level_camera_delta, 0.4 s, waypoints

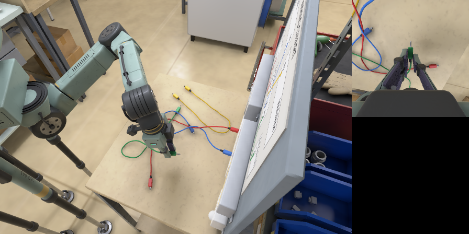R -55 633 328, 18 98 -2, -12 1 -99, 11. Base. Camera 716, -4 81 59, 100 4 0

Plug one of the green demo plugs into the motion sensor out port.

R565502386499526499489 B500500500
